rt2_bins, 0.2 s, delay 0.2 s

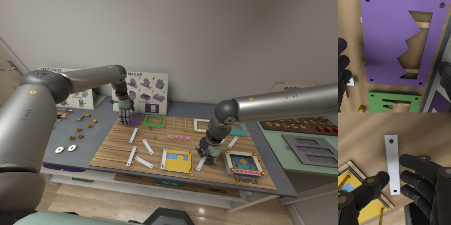R 414 -138 57, 0 0 -100, -50 -87 0, 13, tips 0 -16 145, 23 15 146, 0 15 147, -23 15 146. L 653 341 58, -2 -2 -100, 100 -1 -2, 116, tips 0 67 145, 23 -66 147, 0 -66 147, -23 -66 147. Base. Camera 138 10 604, 72 8 -69, 11 -99 0

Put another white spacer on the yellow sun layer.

0 128 128 128 128 128 128 223 128 128 128 128 128 128 128 128 128 128 128 128 128 128 128 128 128 128 7 128 128 128 128 128 128 128 128 128 128 128 128 128 128 128
